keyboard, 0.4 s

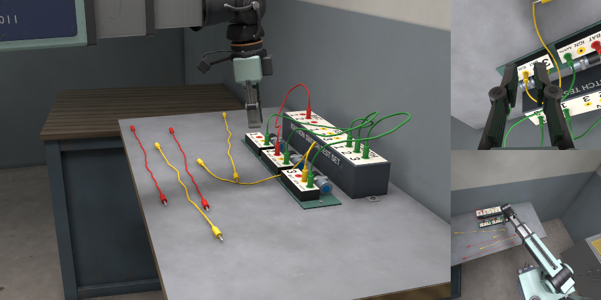R 61 317 1023, 13 99 -1, 18 -1 98, 19. Base. Camera 478, 0 35 94, 100 0 0

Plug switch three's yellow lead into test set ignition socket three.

> a47 f7 w47 i10 e21 j21
